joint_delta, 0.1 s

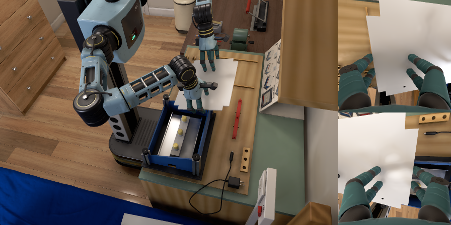R joints 89 75 -83 118 -87 77 -47, 462 -256 1004, 22 23 -95, 4 -97 -23, 62, tips 19 -36 131, 19 43 130, -19 43 130, -19 -36 131. L joints 90 20 -84 101 -100 81 -11, 465 -41 1001, 21 -22 -95, -5 -98 21, 69, tips 19 35 131, 19 -50 131, -19 -50 131, -19 36 131. Torso joints 694. Base. Camera 587 -896 1793, -23 56 -79, 96 27 -9

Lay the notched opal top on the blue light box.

R486627510537519481406485t500500500i500489499m500489499r500500500 L511388487467462497576485t500500500i500512501m500512501r500500500 B500500500
